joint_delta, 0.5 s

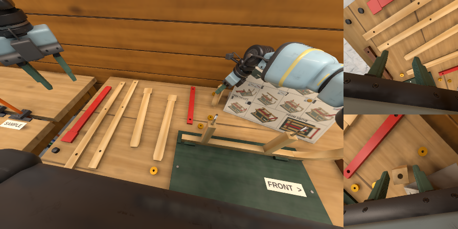R joints 122 21 -106 52 -68 61 149, 711 -155 121, 20 31 -93, 84 -55 0, 50. L joints 156 71 -103 111 -71 106 92, 420 384 310, 0 0 -100, 77 -64 0, 52. Torso joints 379. Base. Head 10 52. Camera 198 13 514, 60 11 -79, 18 -98 0

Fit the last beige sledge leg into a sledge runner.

R508506501512500504505450
